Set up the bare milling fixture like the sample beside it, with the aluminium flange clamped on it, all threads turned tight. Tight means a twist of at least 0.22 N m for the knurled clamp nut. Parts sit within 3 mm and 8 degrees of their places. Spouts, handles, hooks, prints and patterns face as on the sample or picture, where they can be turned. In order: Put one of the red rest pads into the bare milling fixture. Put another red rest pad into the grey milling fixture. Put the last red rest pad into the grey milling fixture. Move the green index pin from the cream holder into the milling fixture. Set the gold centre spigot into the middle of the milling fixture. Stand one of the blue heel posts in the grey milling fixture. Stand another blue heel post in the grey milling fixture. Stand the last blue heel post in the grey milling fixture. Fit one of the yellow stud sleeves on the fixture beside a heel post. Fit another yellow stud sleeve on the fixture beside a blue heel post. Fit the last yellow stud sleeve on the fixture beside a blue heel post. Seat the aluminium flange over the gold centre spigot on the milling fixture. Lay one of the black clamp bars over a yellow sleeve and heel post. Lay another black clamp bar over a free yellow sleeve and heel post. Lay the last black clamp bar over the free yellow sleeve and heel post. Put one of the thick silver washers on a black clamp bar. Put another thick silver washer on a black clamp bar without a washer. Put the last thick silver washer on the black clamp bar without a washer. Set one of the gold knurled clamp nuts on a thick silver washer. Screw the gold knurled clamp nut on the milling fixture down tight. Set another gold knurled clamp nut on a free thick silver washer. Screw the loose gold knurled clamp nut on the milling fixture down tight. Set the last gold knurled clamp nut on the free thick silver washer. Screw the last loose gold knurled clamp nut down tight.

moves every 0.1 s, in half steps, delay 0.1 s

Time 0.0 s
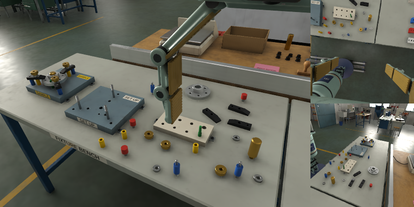C536 R525548299500600500587500451176e429405261

hold
B500496500
B500486500
B500472500
B500458499
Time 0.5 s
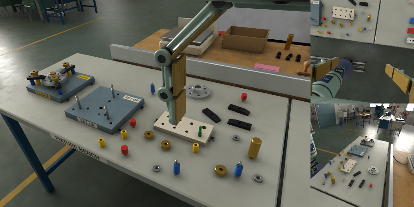C536 R527548297501600500587499451176e431404260

B500448499
B501441499
B501439500
B500442500
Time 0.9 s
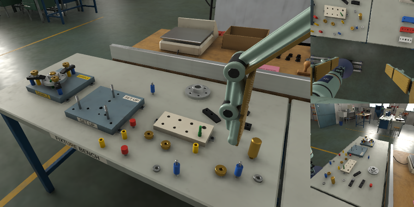C536 R546548286501600500587499450176e448404251

B500448499
B501457499
B501469500
B500484500
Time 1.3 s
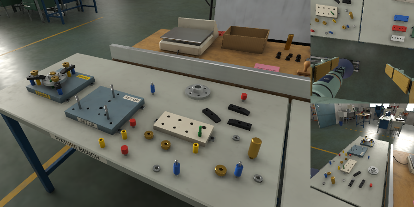C536 R565548276500600500587500450176e468405240

hold
hold
hold
hold
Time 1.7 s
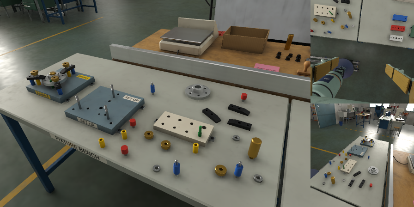C536 R566548275500600500587500450176e471405238

hold
R502504516500500500460
R505510537500500500460
R510518570500500500460
R514524595
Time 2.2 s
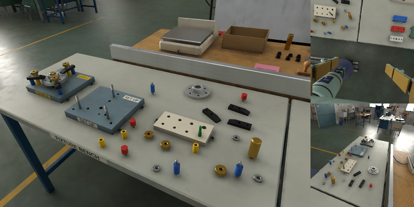C536 R567549278500600500587500450175e472405239

R516530612500500500460
R516530613502500500460
R516530613506500499460
R516532613508500497460
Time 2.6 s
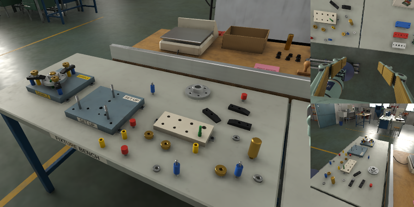C536 R570554299500600498587499450121e481410251

R516532613509500495460
R516532613509498495460
R514532613509498495462
R516534613511500496500
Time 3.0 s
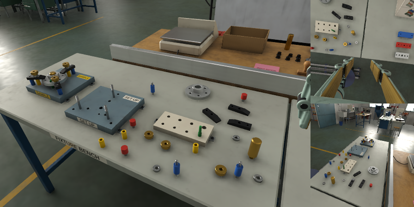C536 R573561322501600501587499450064e488417264

R516534613
R516534612511500496500
R516536612
R514534611511500496500
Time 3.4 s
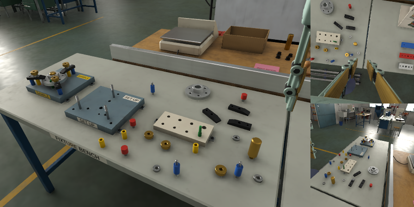C536 R576568345503600504587500450040e494424277

R518536614511500496500
R516538612509500495500
R516538612509500495500
R516540613509500495500
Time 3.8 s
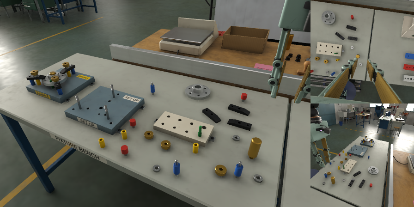C536 R580575368505600508587500450040e500434291

R516540612511500496500
R516542612511500496500
R516544610511500496500
R518542610509500493500
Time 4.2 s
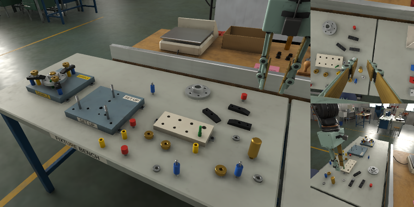C536 R583583391506599511587500450040e505447305

R518544610509498493500
R516548610509500495500
R517552608508500497500
R517552608
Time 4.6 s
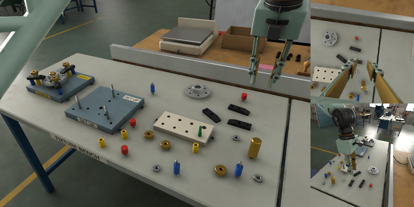C536 R586592413508599514587500450040e509462319

R517556606
R517560604
R516568597
R515574589
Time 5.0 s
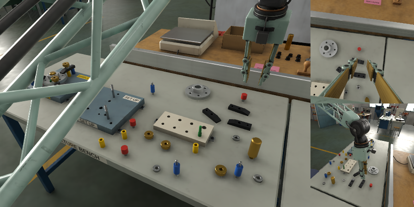C536 R589603434508599514587500450040e513485333

R512572569
R509568548
R509550524
R507534509
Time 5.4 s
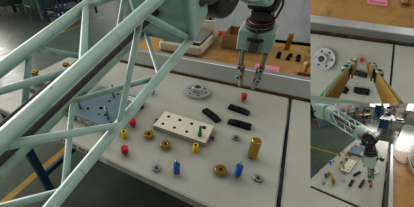C536 R591618449508599514587500450040e515508344

R504516501
R502506498
hold
hold
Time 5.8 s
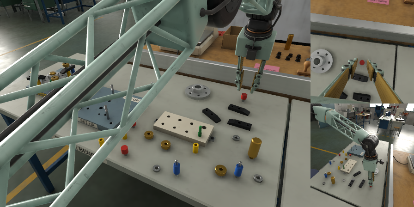C536 R591622450509598516587500450040e516510344

hold
R502510500
R502522502500500498500
R502538502
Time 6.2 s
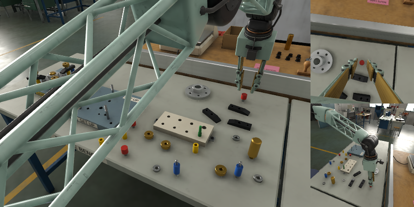C536 R592623450509598517587500450040e516510344

R500542502
R502534500
R500524500
R500508500
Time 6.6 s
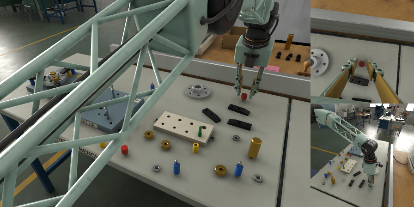C536 R592631450510598516587500450040e516514345

R500502500
hold
R500498500500500500472
hold
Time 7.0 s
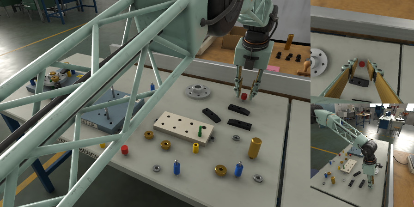C536 R592632450510598517587500450040e517514345

hold
hold
hold
hold
